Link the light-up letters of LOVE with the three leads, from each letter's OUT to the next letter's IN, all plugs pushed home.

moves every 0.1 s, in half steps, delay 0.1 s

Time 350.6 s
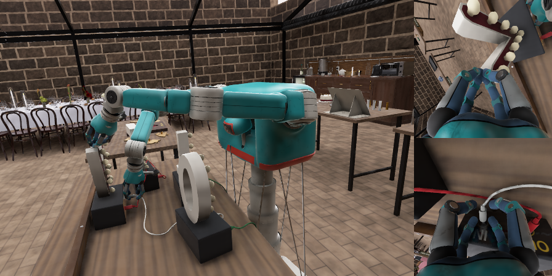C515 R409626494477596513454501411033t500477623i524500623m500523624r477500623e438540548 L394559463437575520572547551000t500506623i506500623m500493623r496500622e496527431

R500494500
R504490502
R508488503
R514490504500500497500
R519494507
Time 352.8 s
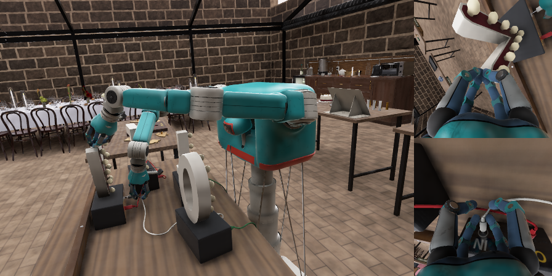C515 R414627496482597515454505412024t500477623i523500623m500514623r485500624e438541550 L394559463437575520572547551000t500506623i506500623m500493623r496500622e496527431

Rm500495499
Rm500493499r505500499
Rm500491498r507500497
Rm500489497r509500496
Rm500488496r510500495
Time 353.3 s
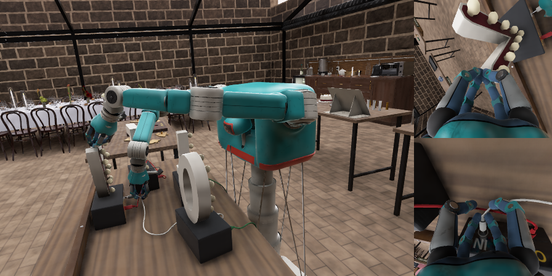C515 R414627496482597514454505412021t500477623i523500623m500511625r488500624e438540550 L394559463437575520572547551000t500506623i506500623m500493623r496500622e496527431

Rm500488494r511500494
Rm500488492r512500492
hold
hold
R497498500
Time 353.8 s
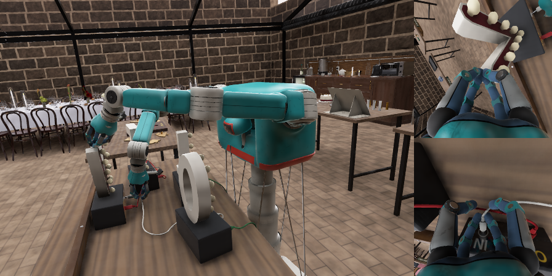C515 R414627496482597515453505412020t500477623i523500623m500510623r489500623e438541550 L394559463437575520572547551000t500506623i506500623m500493623r496500622e496527431

R493498498
R490496495
R488496495m500500501r501500501
R485496495r501500502
R482496494
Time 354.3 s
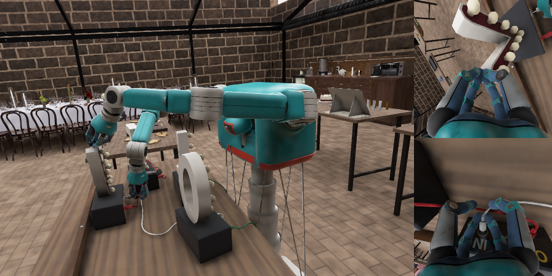C515 R413627495483597515454505412021t500477623i524500623m500511624r489500623e438541549 L394559463437575520572547551000t500506623i506500623m500493623r496500622e496527431

R479496494m500499499r502500502
R478496496m500499498 L500522500
R475496495r501500500
R473498497e502502493
R472498492e505498490
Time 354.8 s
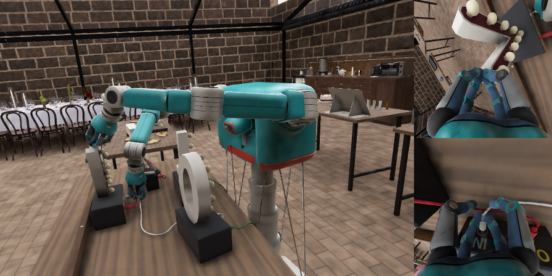C515 R412628495484597515454506412020t500477623i525500624m500510623r492500624e438542548 L394559463437575520572547551000t500506623i506500623m500493623r496500622e496527432

R472496489e505502490
Rm500501501r496500498
R480494489m500501502r493500499
R481494490m500501503r490500499
R482492492r492500499 L500520503
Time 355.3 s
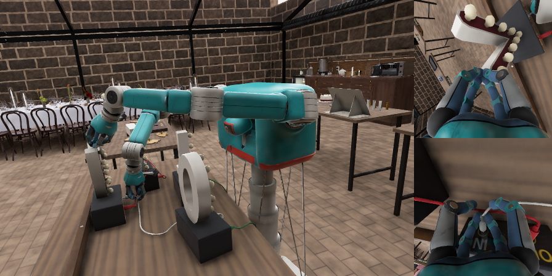C515 R410628495484597516453506412020t500477623i524500623m500510623r490500622e439542547 L394559463437575519572547551000t500506623i506500623m500493623r497500622e496527431

R482492492m500502502r493500501
Rr495500503
hold
hold
R489494494m500514497r485500502
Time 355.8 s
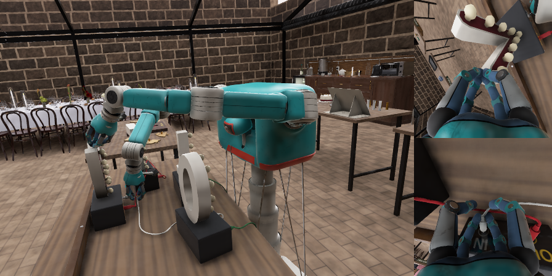C515 R410628495484597516453506412022t500477623i523500623m500512626r489500622e439542547 L394559463437575519572547551000t500506623i506500623m500493623r497500622e496527431

R495496497m500516496r483500502
R499498498498498501500m500516495r481500502
R502500499m500507498r483500502
R504502502m500500501r496500500
R503500503i499500500r503500500
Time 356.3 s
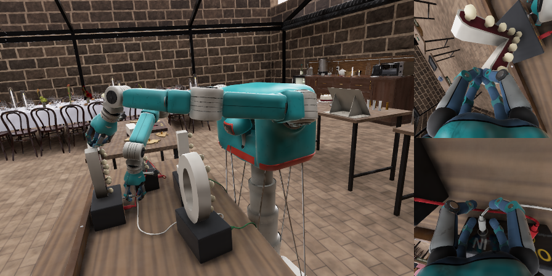C515 R411628495483597515454505411037t500477623i523500623m500527621r471500624e438542548 L394559463438576520572547551000t500506623i506500623m500493623r497500622e496527431

Rr506500500
Rm500498501
hold
Rm500499500
hold
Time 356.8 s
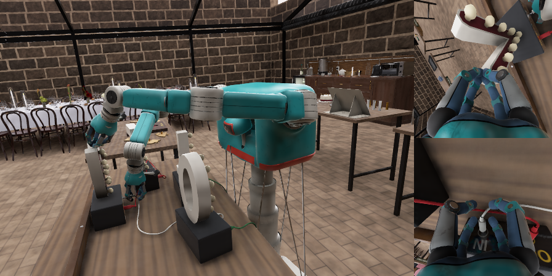C515 R411628495483597515454505411034t500477623i523500623m500524623r476500624e438542548 L394559463438576520572547551000t500506623i506500623m500493623r497500622e496527431

hold
R501498502500496500500
R500496503500492500500
R498494504500492500500
R500494503500494500500
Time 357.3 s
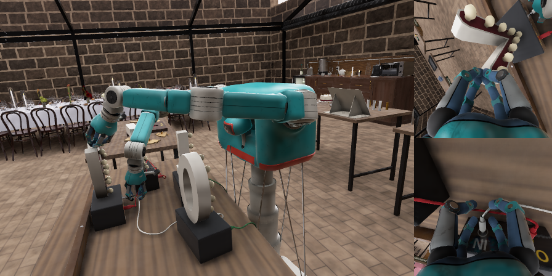C515 R411627495482597514457505410033t500477623i523500623m500523623r476500624e438541549 L394559463438576520572547551000t500506623i506500623m500493623r497500622e496527431

R501496502500496500500
hold
R498500501
hold
hold
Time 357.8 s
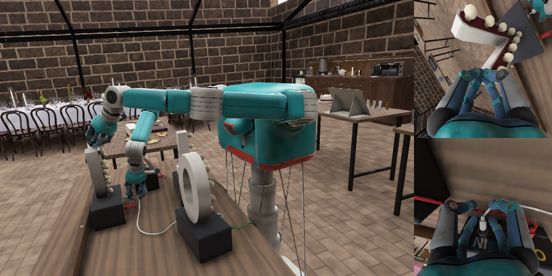C515 R411627496481597513459505409033t500477623i523500623m500523623r476500624e438540550 L394559463438576520572547551000t500506623i506500623m500493623r497500622e496527431

hold
Rm500488501r513500500
hold
Rm500488500r512500499
Rm500492498r507500499
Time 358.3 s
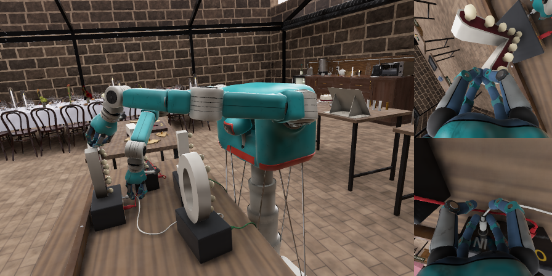C515 R411627496482597514459505409024t500477623i523500623m500514625r486500624e438540550 L394559463438576520572547551000t500506623i506500623m500493623r497500622e496527431

Rm500494498r504500499
Rm500492497r506500499
Rm500490496r508500498
Rm500489495r510500496
Rm500488494r511500495
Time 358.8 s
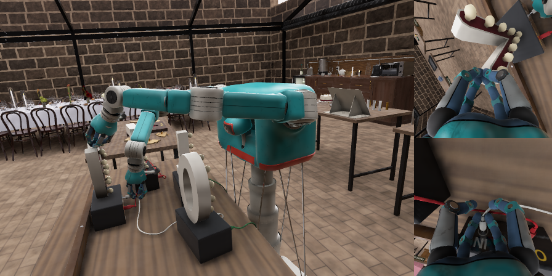C515 R411627496482597514459505409021t500477623i523500623m500511624r489500625e438540550 L394559463438576520572547551000t500506623i506500623m500493623r497500622e496527431

Rm500488493r511500493
Rm500487492r512500492
hold
hold
R496498498
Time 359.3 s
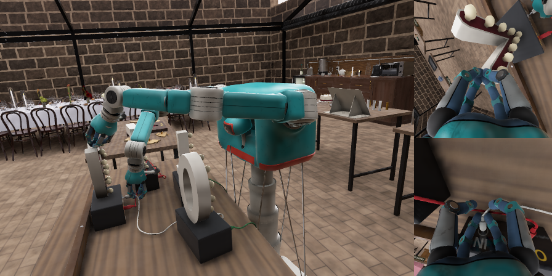C515 R411627496482597514459505409020t500477623i523500623m500510623r489500623e438540550 L394559463438576520572547551000t500506623i506500623m500493623r497500622e496527431

R493496498
R489496496m500500501r501500501
R486496496
R483496493m500501501
R479496491r502500500
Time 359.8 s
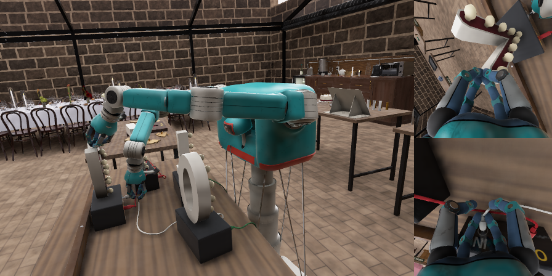C515 R411627495483597514459506409021t500477623i523500623m500511624r490500624e438541549 L394559463437576519572547551000t500506623i506500623m500493623r497500622e496527431

R478496493m500499500r501500499
R475494495m500499500
R472494495
R471496494m500500499r498500500
R470496489r497500500
